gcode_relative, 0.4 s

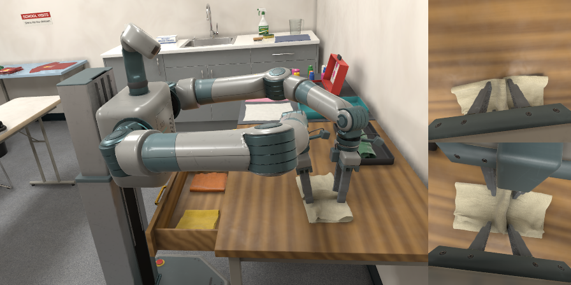R 582 -62 836, 18 1 -98, 6 -100 0, 48. L 680 -56 835, -9 -1 -100, 7 -100 0, 47. Base. Camera 471 -1057 1497, -16 89 -42, 99 14 -9

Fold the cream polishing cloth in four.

T1 G91 G1 X-0.5 Y0.5 Z0.0 A-0.2 B0.2 C0.0 S44.7
T2 G91 G1 X-0.3 Y0.2 Z0.0 A0.0 B0.0 C0.0 S46.7
